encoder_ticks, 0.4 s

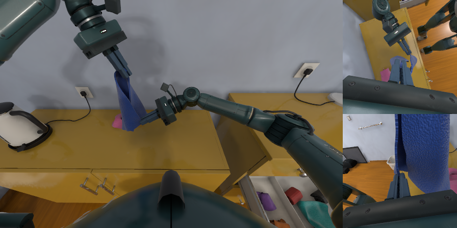R joints 68 24 -77 89 130 -50 -68, 420 109 474, -28 90 -34, 95 30 1, 3. L joints 101 41 -68 89 115 -101 -63, 457 140 649, -4 -39 -92, -86 49 -17, 4. Torso joints 428. Base. Head 0 43. Camera 112 0 798, 73 0 -68, 0 -100 0
2822,2316,1173,3061,3527,1484,1275,3,3195,2511,1274,3066,3354,897,1331,4,428,0,0,2048,2047,2538

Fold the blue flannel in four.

2854,2356,1154,3105,3495,1494,1327,0,3211,2533,1242,3104,3350,939,1513,0,428,0,0,2048,2048,2538
